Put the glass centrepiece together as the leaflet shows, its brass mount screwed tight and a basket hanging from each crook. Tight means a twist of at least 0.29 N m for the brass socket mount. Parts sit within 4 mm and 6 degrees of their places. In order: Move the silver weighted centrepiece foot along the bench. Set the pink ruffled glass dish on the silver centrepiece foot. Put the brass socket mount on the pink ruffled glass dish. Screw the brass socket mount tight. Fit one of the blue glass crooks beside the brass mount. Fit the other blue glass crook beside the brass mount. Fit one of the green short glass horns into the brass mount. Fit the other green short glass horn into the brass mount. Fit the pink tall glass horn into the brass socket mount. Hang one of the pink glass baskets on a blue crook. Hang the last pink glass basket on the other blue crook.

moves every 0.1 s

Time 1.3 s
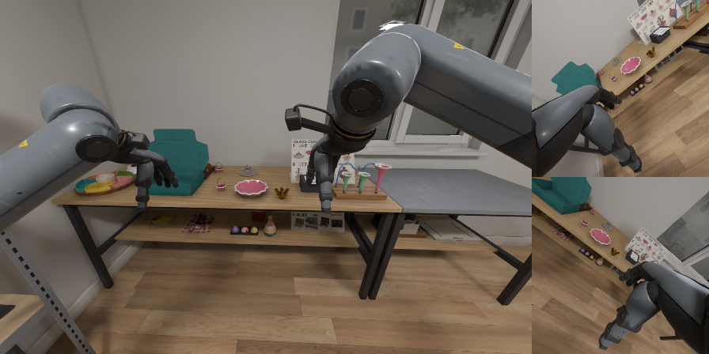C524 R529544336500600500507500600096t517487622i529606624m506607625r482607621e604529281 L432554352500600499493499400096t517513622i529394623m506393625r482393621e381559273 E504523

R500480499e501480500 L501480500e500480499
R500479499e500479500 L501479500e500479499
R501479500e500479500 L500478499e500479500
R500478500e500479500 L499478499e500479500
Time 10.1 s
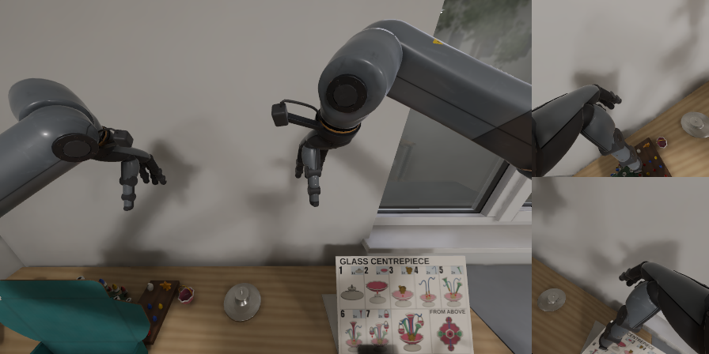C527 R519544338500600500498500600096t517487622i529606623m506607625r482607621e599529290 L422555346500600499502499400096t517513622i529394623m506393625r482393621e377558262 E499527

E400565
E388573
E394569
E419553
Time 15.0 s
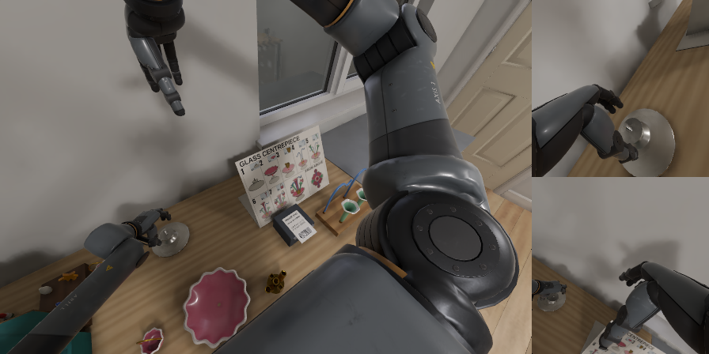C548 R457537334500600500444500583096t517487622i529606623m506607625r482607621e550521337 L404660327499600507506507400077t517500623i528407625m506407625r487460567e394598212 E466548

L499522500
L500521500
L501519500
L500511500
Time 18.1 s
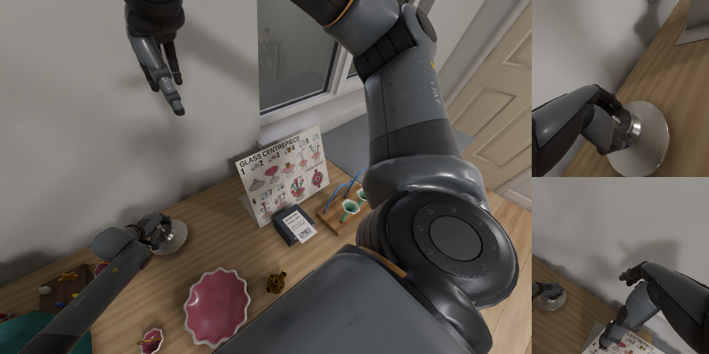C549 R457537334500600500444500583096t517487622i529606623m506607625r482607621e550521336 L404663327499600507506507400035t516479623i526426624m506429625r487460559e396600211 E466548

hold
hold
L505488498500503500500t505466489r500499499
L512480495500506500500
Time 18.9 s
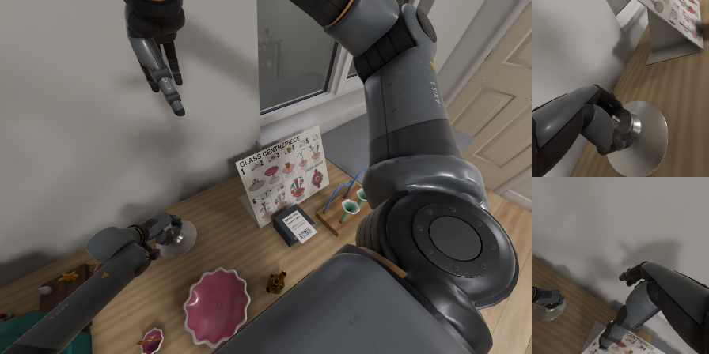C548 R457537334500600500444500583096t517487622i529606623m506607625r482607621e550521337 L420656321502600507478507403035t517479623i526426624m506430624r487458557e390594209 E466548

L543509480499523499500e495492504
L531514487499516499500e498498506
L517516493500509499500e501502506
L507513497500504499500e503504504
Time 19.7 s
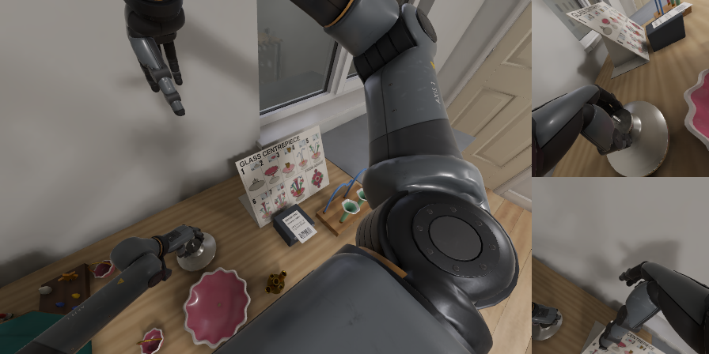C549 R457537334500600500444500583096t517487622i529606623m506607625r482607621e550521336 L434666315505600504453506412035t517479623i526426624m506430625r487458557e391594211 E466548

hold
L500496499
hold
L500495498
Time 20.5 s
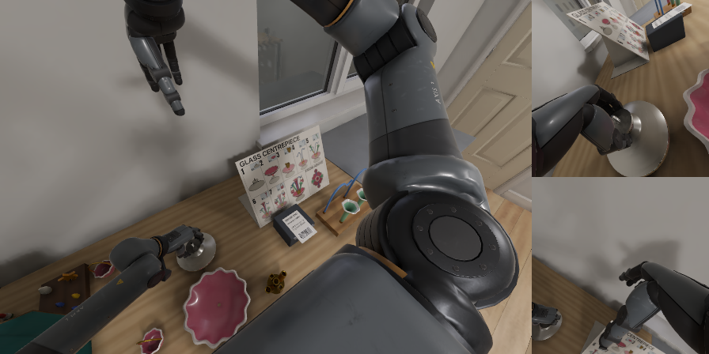C549 R457537334500600500444500583096t517487622i529606623m506607625r482607621e550521336 L434666314505600504453506412035t517479623i526426624m506430625r487458557e390594211 E466548

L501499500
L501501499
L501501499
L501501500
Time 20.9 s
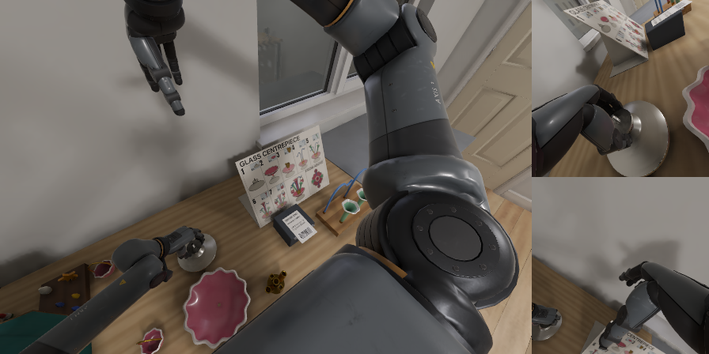C549 R457537334500600500444500583096t517487622i529606623m506607625r482607621e550521336 L434668314505600504453506412035t517479623i526426624m506430625r487458557e391594211 E466548

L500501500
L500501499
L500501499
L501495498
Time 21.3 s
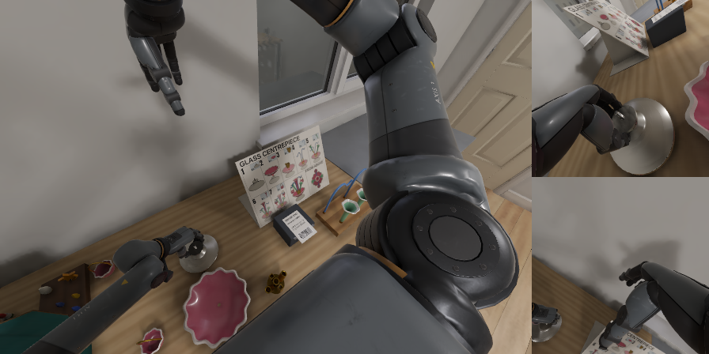C549 R457537334500600500444500583096t517487622i529606623m506607625r482607621e550521336 L433669315505600505453507412013t516465620i526430624m506443619r487458557e392595211 E466548

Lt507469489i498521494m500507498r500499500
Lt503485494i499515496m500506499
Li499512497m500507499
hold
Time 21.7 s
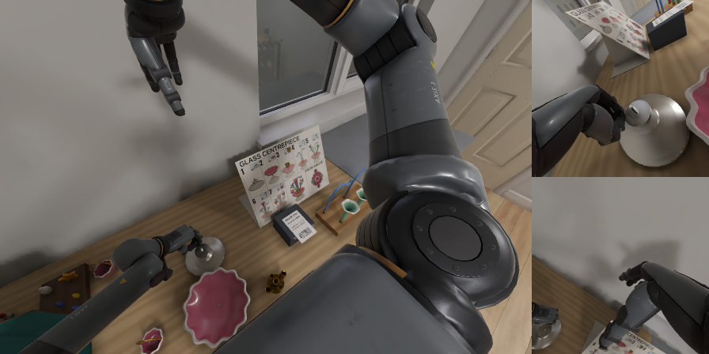C548 R457537334500600500444500583096t517487622i529606623m506607625r482607621e550521337 L434667315505600506453507412000t519450615i525442622m506449619r486457557e391595212 E466548

Lt501489495i499514495m500507498
L501507497t502487494i499515495m500507498
Lt498516508i500495503m500493506r500502508
Lt498513507i500498502m500496505r500503510
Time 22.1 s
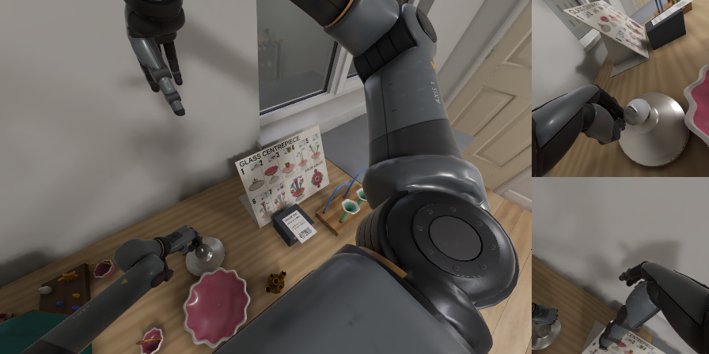C548 R457537334500600500444500583096t517487622i529606623m506607625r482607621e550521337 L434669315505600505453507412000t519453619i525441624m506449622r487459561e391595212 E466548

Lt498517505i500496501m500490504r500501506
L499500499500500500500t498517502i501492500m500487501r500500504
Lt499518501i501485500m500483501
L500499499t500519501i502481500m500481501
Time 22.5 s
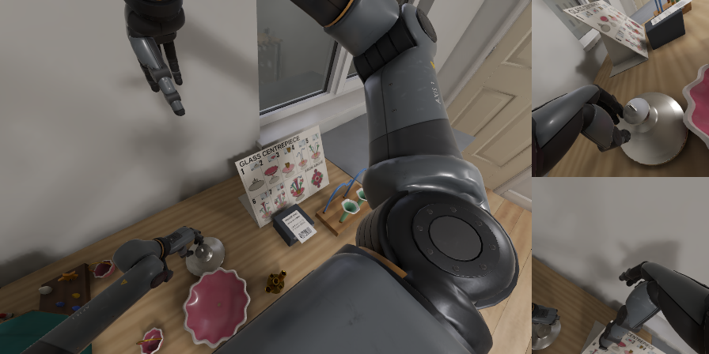C548 R457537334500600500444500583096t517487622i529606623m506607625r482607621e550521337 L434669315505600505453507412027t516475623i526430625m506432625r487459566e391595212 E466548

L500498499t500518500i502483500m500482500
Lt501518500i501485499m500482499
L500499500t500514500i501488500m500485499
L500499500t500509500
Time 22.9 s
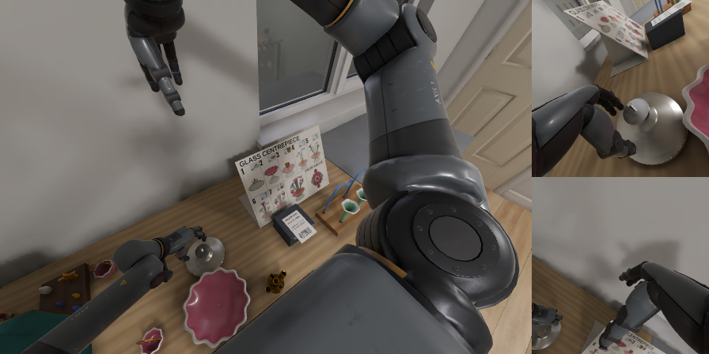C548 R457537334500600500444500583096t517487622i529606623m506607625r482607621e550521337 L434668315505600505453507412067t517495623i527411625m506411624r487459567e391595211 E466548

L500498500i500497500m500496500
L500498500
hold
L500499500
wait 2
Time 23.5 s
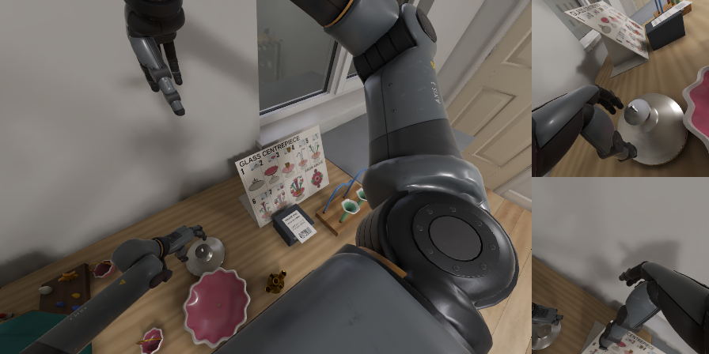C548 R457537334500600500444500583096t517487622i529606623m506607625r482607621e550521337 L434668315505600505453507412071t516497623i528409625m506409624r487459567e391594211 E466548

L500491501
L500480502t500496500i500503500m500503500
L501470502t500490500i499509500m500508500
L501464501499500501500t500487500i499513500m500512500
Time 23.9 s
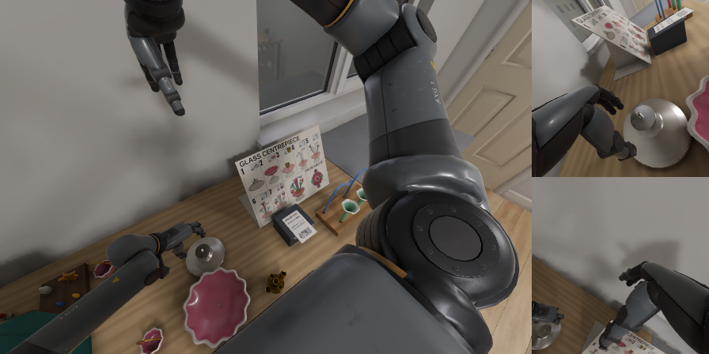C548 R457537334500600500444500583096t517487622i529606623m506607625r482607621e550521337 L434660315505600505453507412065t516494623i527413625m506412624r487459567e389592211 E466548

L502466501497500502500t500488500i499512500m500512500
L504473502495501503500t500489500i499512500m500512500
L511482502492501504500t500491500i499512500m500512500
L521488500488502506500t500491500i499511500m500512500
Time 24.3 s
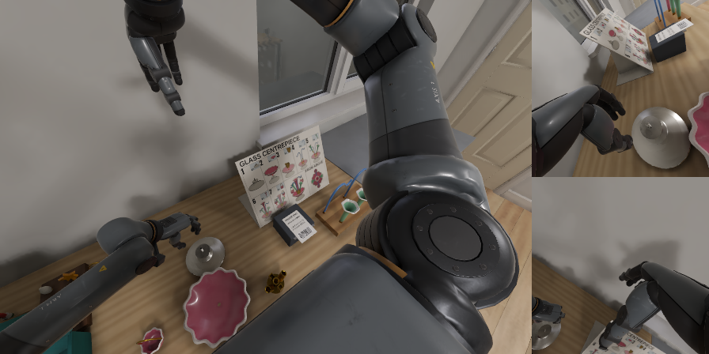C548 R457537334500600500444500583096t517487622i529606623m506607625r482607621e550521337 L436648316501600498453498412035t516480623i526428625m506427624r487459567e386587216 E466548

L534494496485503509500t500491500i500505500m500505500
L546498493483503510500t500498500i500504500m500505500
L553502490483502511500t500497500
L555505488483502511500m500501500
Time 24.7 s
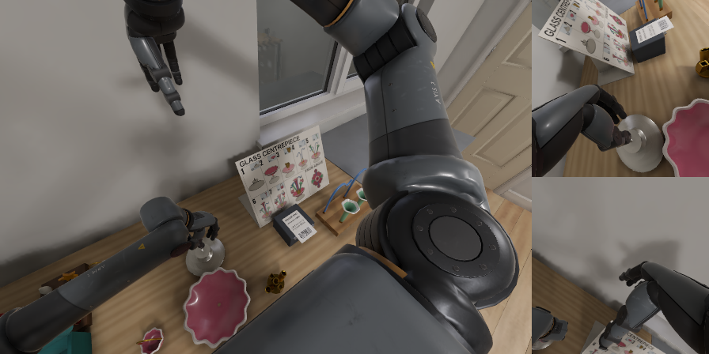C548 R457537334500600500444500583096t517487622i529606623m506607625r482607621e550521337 L454647312486596474451470418022t516474624i525435625m506435625r487459567e393588234 E466548

L556509486483503511500t501489497i500506498m500505498r500500498
L553512486483503511500t500499500i500501500m500501500r500501500
L544514487484502510500t501494498i500503499m500504499r500500499
L533516488486502509500t500503501i500497501m500498501r500500501
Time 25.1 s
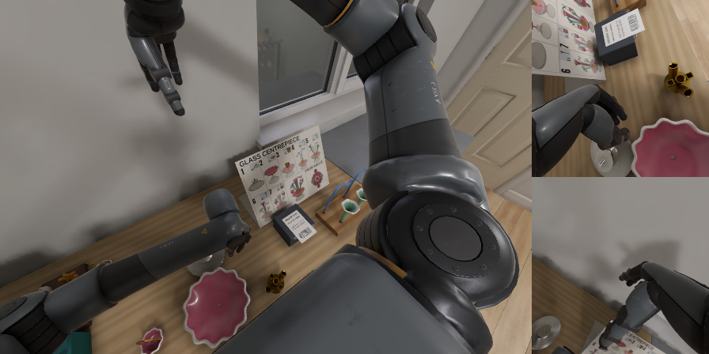C548 R457537334500600500444500583096t517487622i529606623m506607625r482607621e550521337 L476651305470582452456443431014t517468623i525438624m506438624r487460566e410591254 E466548

L518520489488502508500t500502501
L506521489491502506500
L498520489495501503500
L494517489498500501500
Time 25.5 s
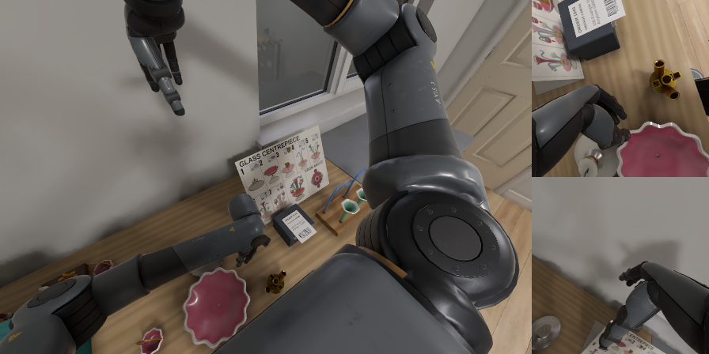C548 R457537334500600500444500583096t517487622i529606623m506607625r482607621e550521337 L480660300461571441460430441018t517470623i525436625m506436624r487460567e419593259 E466548

L495509494e496500497
L499502498
L500500500
hold
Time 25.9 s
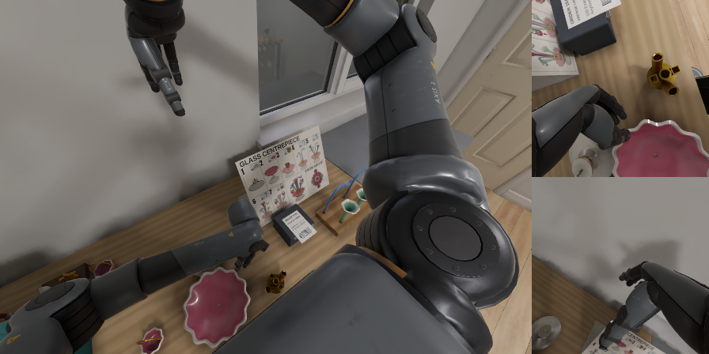C548 R457537334500600500444500583096t517487622i529606623m506607625r482607621e550521337 L479662299461571441461429441018t517470624i525436625m506436624r487460567e418593258 E466548

hold
hold
hold
L500500501
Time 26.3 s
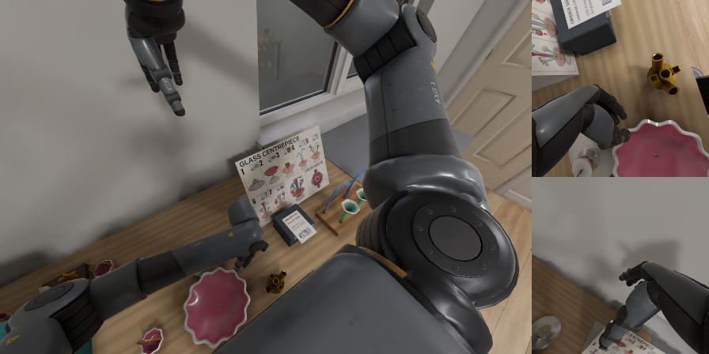C548 R457537334500600500444500583096t517487622i529606623m506607625r482607621e550521337 L479662299461571441461429441018t517470624i525436625m506436624r487460567e418593258 E466548

hold
hold
hold
hold
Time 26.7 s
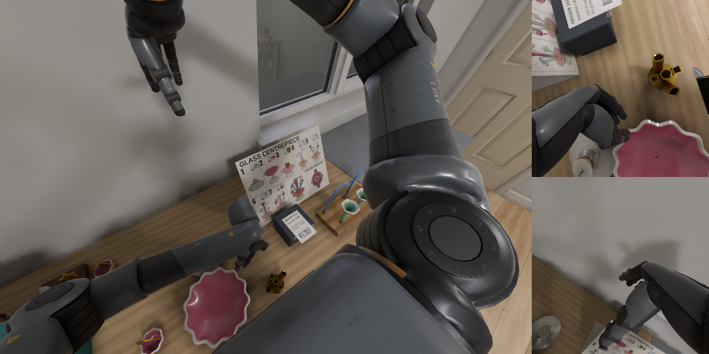C548 R457537334500600500444500583096t517487622i529606623m506607625r482607621e550521337 L479662299461571441461429441018t517470624i525436625m506436624r487460567e418593258 E466548

L496506494
L493512488
L491516486
L492517487500501500500
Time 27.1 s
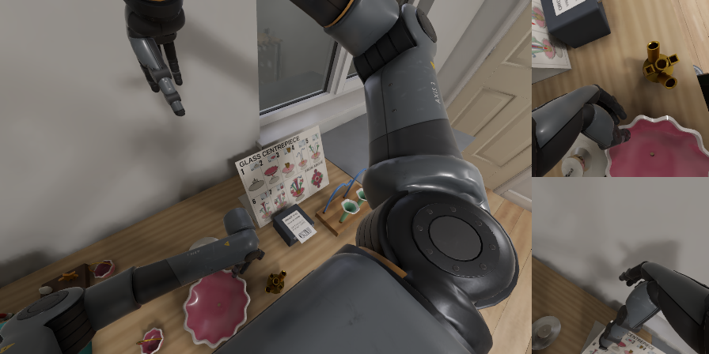C548 R457537334500600500444500583096t517487622i529606623m506607625r482607621e550521337 L476668294461571441461429441018t517470624i525436625m506436624r487460567e416595255 E466548

L492516489
L494513490
L497508494
hold
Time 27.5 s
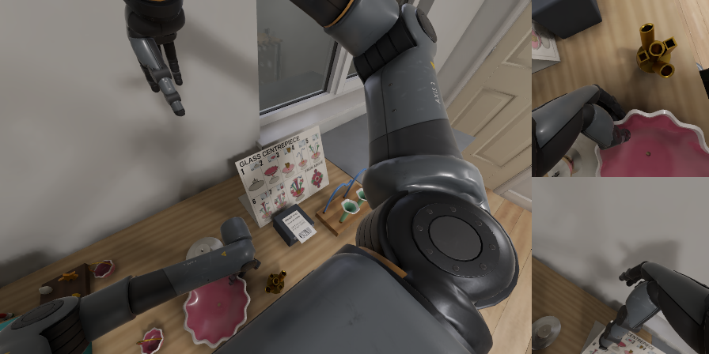C548 R457537334500600500444500583096t517487622i529606623m506607625r482607621e550521337 L474672291460571441460429441018t517470624i525436625m506436624r487460567e414597252 E466548

L500500500
Lt500497500i500503500m500502500
Lt500495500i500505500m500505500
Lt500495500
Lt500495500i500505500m500505500
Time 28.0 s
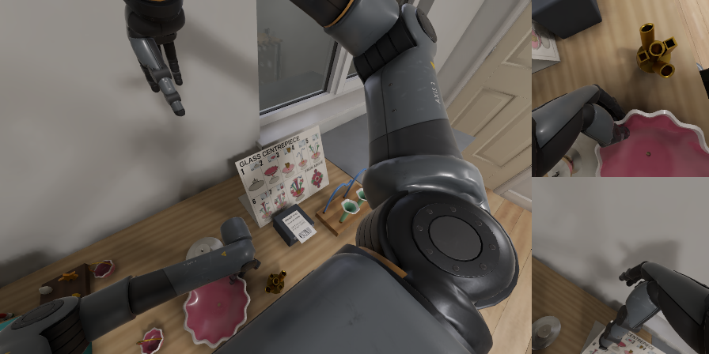C548 R457537334500600500444500583096t517487622i529606623m506607625r482607621e550521337 L474672291460571441460429441009t517466624i525441625m506440624r487460567e414597252 E466548

Lt500496500i500505500m500505500
Lt500496500i500505500m500505500
Lt500496500i499506500m500505500
Lt500495500m500503500
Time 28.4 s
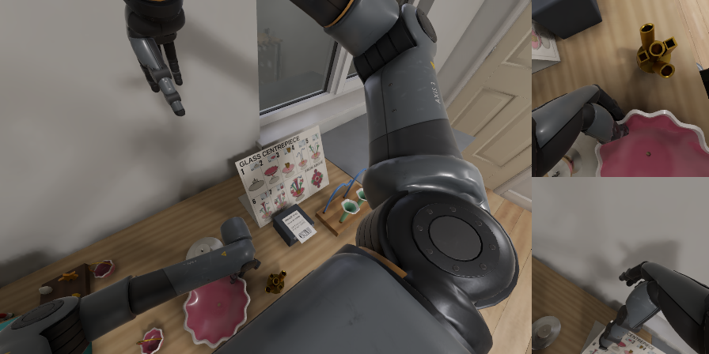C548 R457537334500600500444500583096t517487622i529606623m506607625r482607621e550521337 L474672291460571442460429441001t517463624i524445625m506445625r487460567e414597252 E466548

Lt501493497i500504498m500503498
Lt503479491i499510495m500509494r500500497
Lt505467483i499516492m500515491
Lt505466481i499518491m500516490r500500497
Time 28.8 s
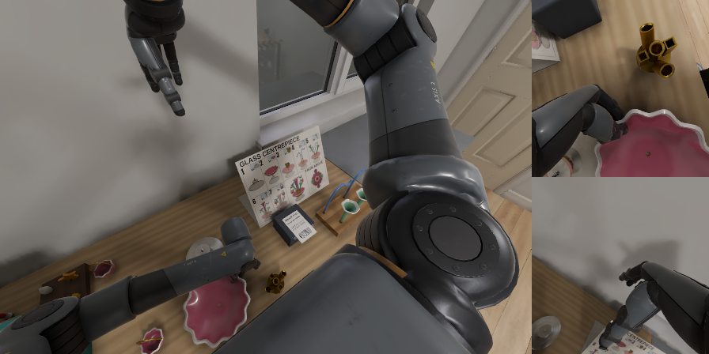C548 R457537334500600500444500583096t517487622i529606623m506607625r482607621e550521337 L474672291460571442460429441000t517460623i524446625m506446624r487460565e414597252 E466548

L500498500t505467482m500517491r500500497
L500490500i498518491r500500497
L500481500r500500497
L500475500r500500497
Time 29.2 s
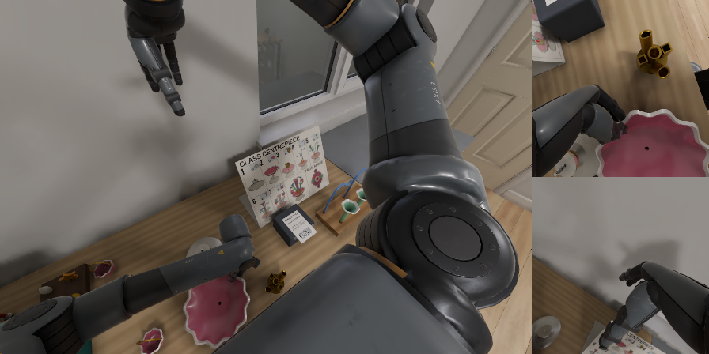C548 R457537334500600500444500583096t517487622i529606623m506607625r482607621e550521337 L474667291461571442460430441000t516460623i524446624m506447624r487460561e412596252 E466548

L500472501
L501474500t506466482m500516491r500499497
L501478500
L500487500
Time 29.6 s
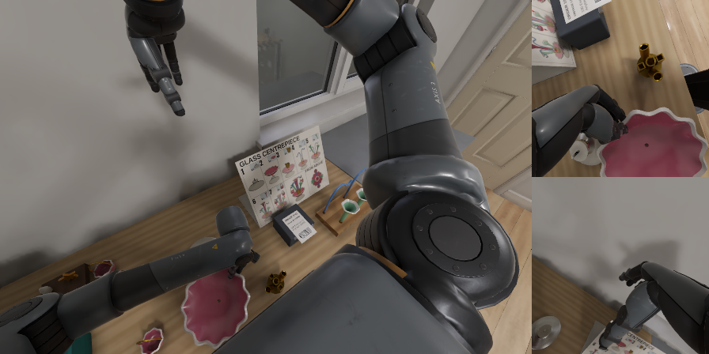C548 R457537334500600500444500583096t517487622i529606623m506607625r482607621e550521337 L474657291461572442460430441000t517460623i524446624m506447624r487459558e410593252 E466548

Li498519491r500499499
hold
hold
hold
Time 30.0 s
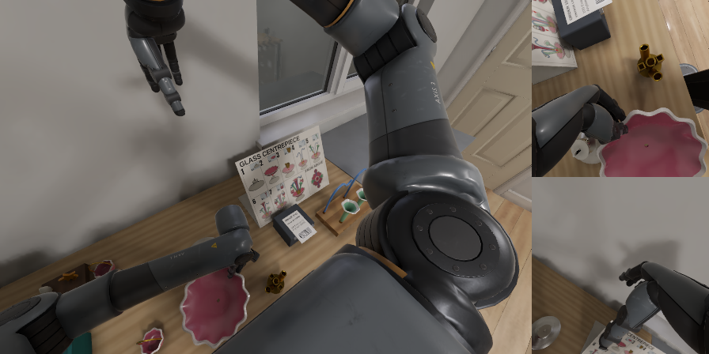C548 R457537334500600500444500583096t517487622i529606623m506607625r482607621e550521337 L474657291461571442460430441000t517460623i524446624m506447624r487458557e410593252 E466548

L501499500498500501500
hold
hold
L500500499
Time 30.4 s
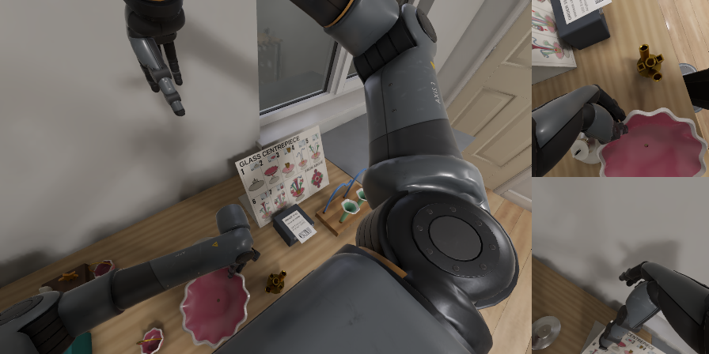C548 R457537334500600500444500583096t517487622i529606623m506607625r482607621e550521337 L474657291460571441460429442000t517460623i524446624m506447624r487458557e410593253 E466548

hold
hold
L498489503498502501500
L496479508497506501500
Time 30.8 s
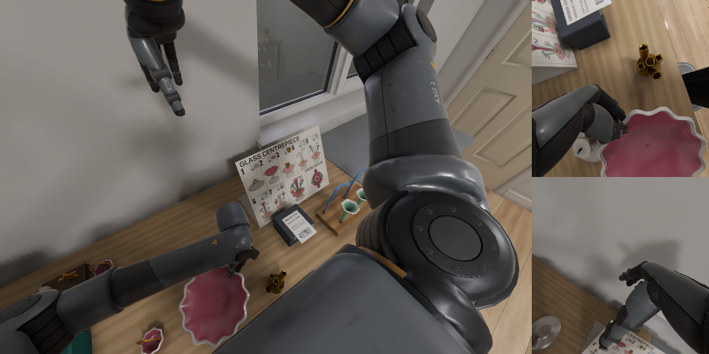C548 R457537334500600500444500583096t517487622i529606623m506607625r482607621e550521337 L473654292459570441459428443000t517460623i524446625m506447624r487458557e410592253 E466548

L492474516496513502500
L488474523495519503500
L486476527494523504500
L484480529493525505500
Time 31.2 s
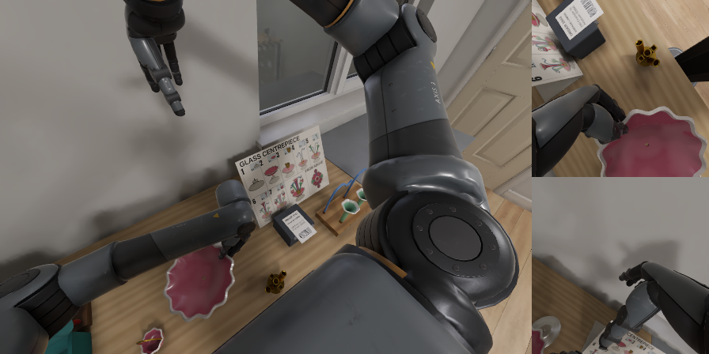C548 R457537334500600500444500583096t517487622i529606623m506607625r482607621e550521337 L467643302440564452448423463000t517460623i524446625m506447624r487458557e412584261 E466548

L483485529494525506500
L484489528495525506500e512472521
L486495524495522505500e510471518
L488501520496518505500e510481512
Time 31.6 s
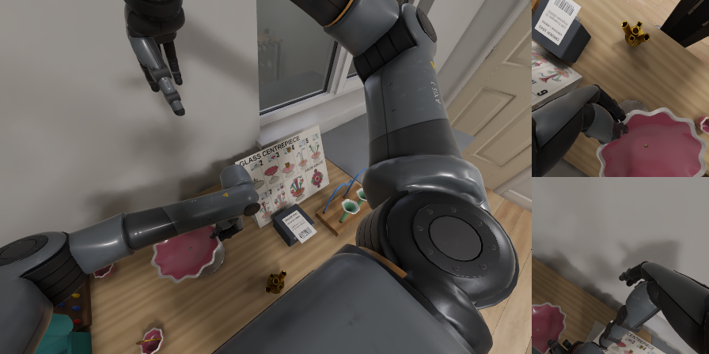C548 R457537334500600500444500583096t517487622i529606623m506607625r482607621e550521337 L459640315422556472445418488000t517460623i524446625m506447624r487458557e417573270 E466548

L491508513498512504500
L495514508499507502500
L498518503
L500519500
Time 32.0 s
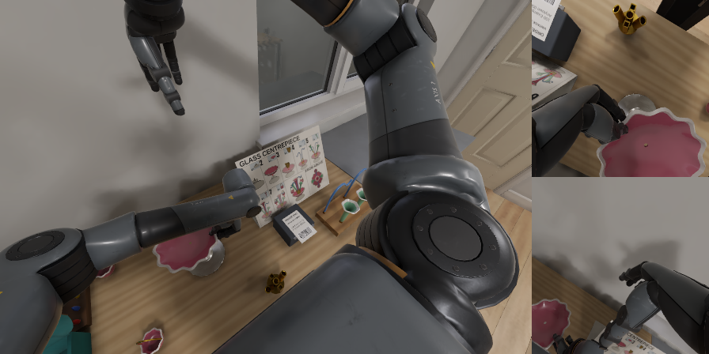C548 R457536334500600500444500583096t517487622i529606623m506607625r482607621e550521337 L457646318419555478445417494000t517460623i524446625m506447624r487458557e421573271 E466548

L501511499
hold
L500499500
hold
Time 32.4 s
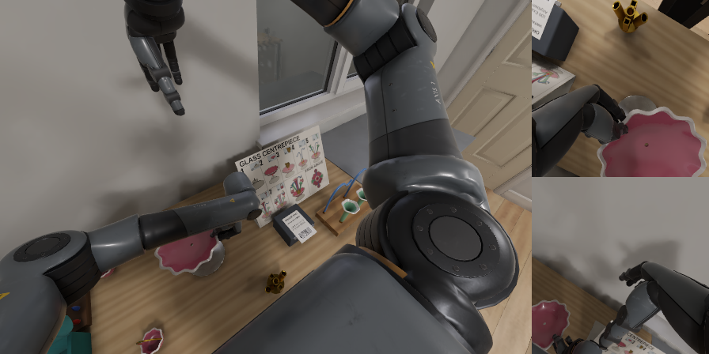C548 R457537334500600500444500583096t517487622i529606623m506607625r482607621e550521337 L457648318419555478445417494000t517460623i524446625m506447624r487458557e421574271 E466548

L500499499500500502500m500514492
hold
L505500499
L512503498500501501500
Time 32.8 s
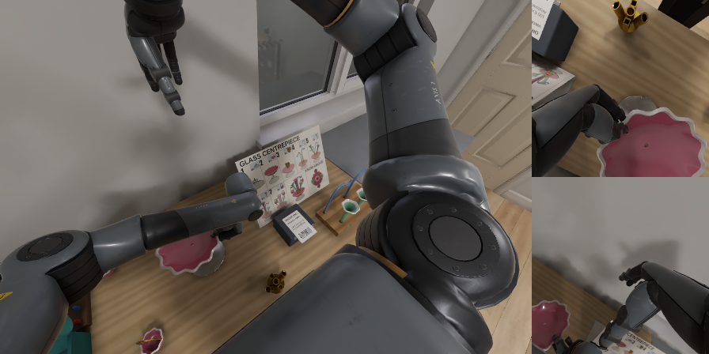C548 R457537334500600500444500583096t517487622i529606623m506607625r482607621e550521337 L458649318419554479446416494000t517460623i524446625m506447624r487458557e422575271 E466548

L516506497499501501500
L515507498
L510505498
L504502499
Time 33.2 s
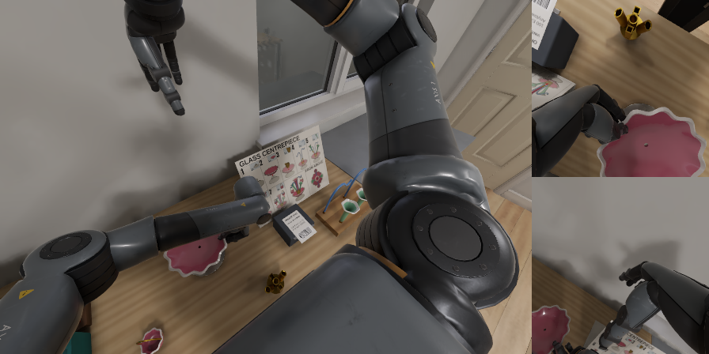C548 R457536334500600500444500583096t517487622i529606623m506607625r482607621e550521337 L463651317418554479446416495000t517460623i524446625m506447624r487458557e426577272 E466548

hold
hold
hold
L501500499
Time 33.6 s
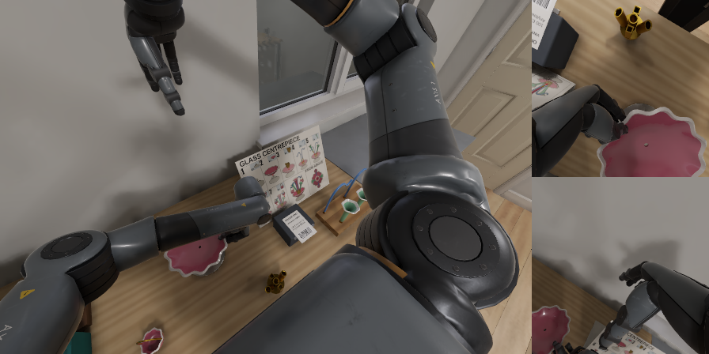C548 R457537334500600500444500583096t517487622i529606623m506607625r482607621e550521337 L464652317419554479446416495000t517460623i524446625m506447624r487458557e427577272 E466548

L501503499
L500505500499501501500
L500504500
L500504499
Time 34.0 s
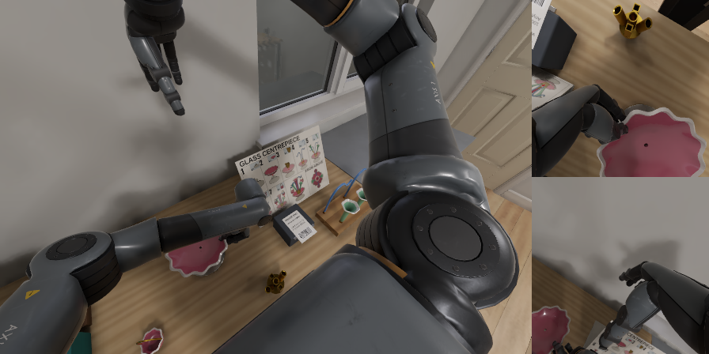C548 R457537334500600500444500583096t517487622i529606623m506607625r482607621e550521337 L464654317418554479446416496000t517460623i524446625m506447624r487458557e428578272 E466548

L500505499
L500505500
L501504500
L501504500
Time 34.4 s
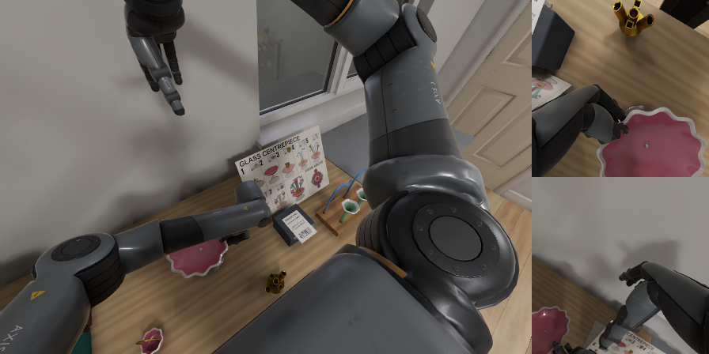C548 R457537334500600500444500583096t517487622i529606623m506607625r482607621e550521337 L464656317418554479446416496000t517460623i524446625m506447624r487458557e429579272 E466548

L500505500
L500505499i498520490
L500504499
L500504500
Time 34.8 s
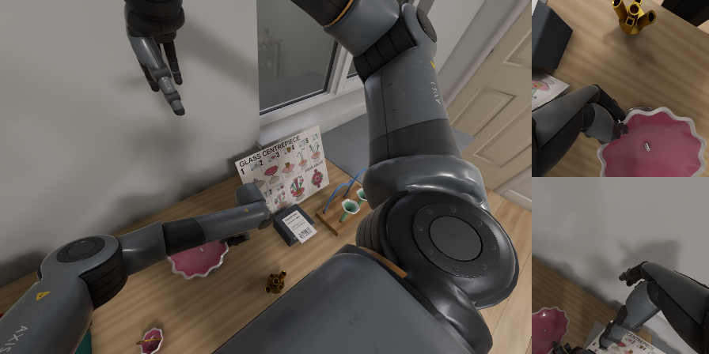C548 R457537334500600500444500583096t517487622i529606623m506607625r482607621e550521337 L463659317418554479446416496000t517460623i524446625m506447624r487458557e429580272 E466548

hold
hold
hold
hold
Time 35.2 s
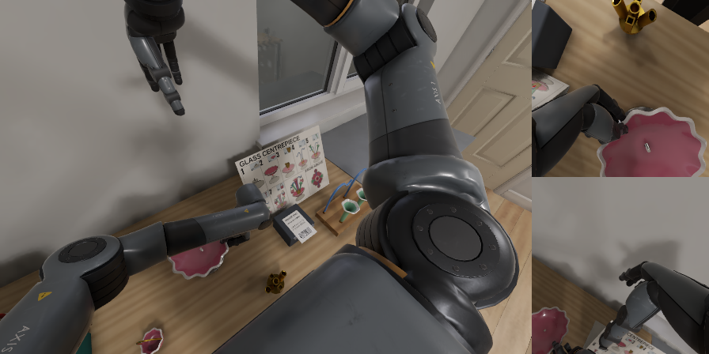C548 R457537334500600500444500583096t517487622i529606623m506607625r482607621e550521337 L463659317418554479446416496000t517460623i524446624m506447624r487458557e430580272 E466548

L501498500t505470485i499518492m500513494
L501499500499500500500t502485495i499509497m500506498
Lt500501500i500499500m500500499
L500499499m500499500
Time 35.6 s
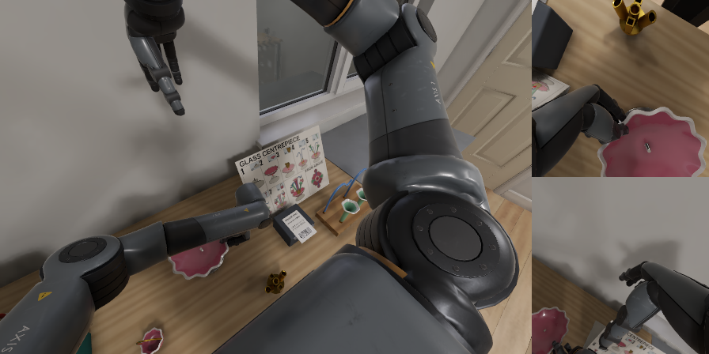C548 R457537334500600500444500583096t517487622i529606623m506607625r482607621e550521337 L464659317419554479445416496001t517463624i524445625m506446624r487458557e430580272 E466548

Lt500501500i500498500m500498500
Lt500501500i500498500m500498500
Lt500503500i500497500m500496500
Lt500509500i501491500m500490500r500501504
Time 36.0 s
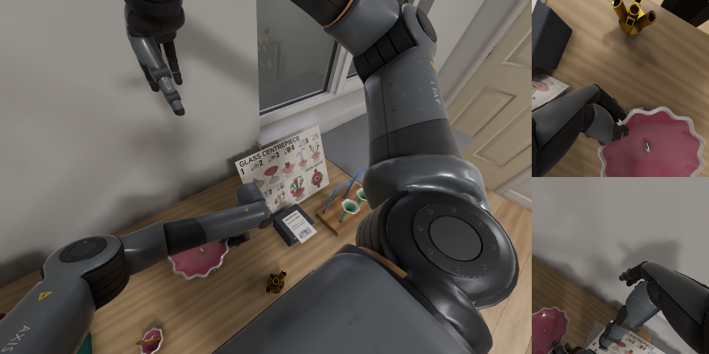C548 R457537334500600500444500583096t517487622i529606623m506607625r482607621e550521337 L464659317418554479446416497006t517465624i525441625m506442624r487458557e430580272 E466548

Lt500508500i501490499m500489500r500501505
Li501494499m500493500r500500506
Lt500502500i500499500m500499500r500501506
L502498500
